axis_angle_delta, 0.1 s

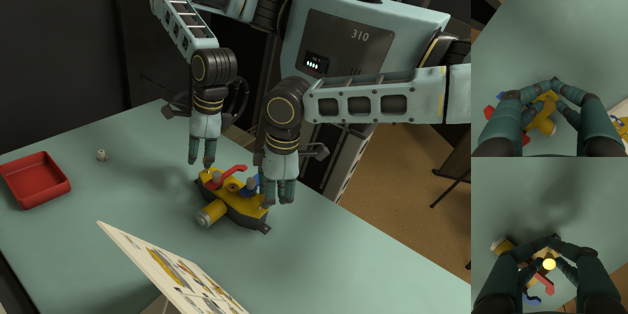R 410 -136 90, 6 -5 -100, -70 -71 0, 0, tips 19 -9 129, 19 3 127, -19 15 131, -19 -16 131. L 386 56 91, -6 6 -100, 70 71 0, 0, tips 19 9 129, 19 -4 128, -19 -15 131, -19 17 131. Base. Camera 796 229 524, -65 -45 -62, -64 76 12

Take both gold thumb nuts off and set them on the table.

right position: -0.1 -2.8 -0.2; rotation: 0.60 0.75 -0.27 0.1; gripper: 0.2; thumb: 0.0 -0.4 0.1; index: 0.0 0.5 0.2; middle: 0.0 -0.6 -0.2; ring: 0.0 0.6 -0.2
left position: 0.0 2.8 -0.2; rotation: 0.39 0.92 -0.03 0.4; thumb: 0.0 0.1 0.0; index: 0.0 0.0 -0.1; middle: 0.0 0.9 -0.4; ring: 0.0 -1.0 -0.4
base: 0.0 0.0 0.0
